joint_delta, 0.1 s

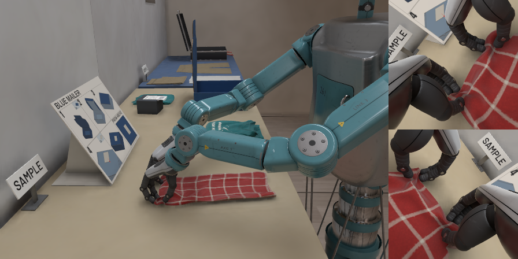R joints 58 10 -58 68 23 -63 38, 620 -55 13, 0 0 -100, 98 19 0, 18, tips 16 34 121, 21 64 123, 4 69 124. L joints 60 10 -53 59 39 -54 9, 636 58 12, 0 0 -100, -88 48 0, 14, tips 17 -36 121, 20 -63 123, 4 -69 123. Torso joints 297. Base. Camera 629 867 503, -10 -94 -34, -99 12 -2

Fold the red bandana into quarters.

R494504499507496500504482t501516495i499488497m500493499 L495503500505497502503486t501485495i500511497m500508499
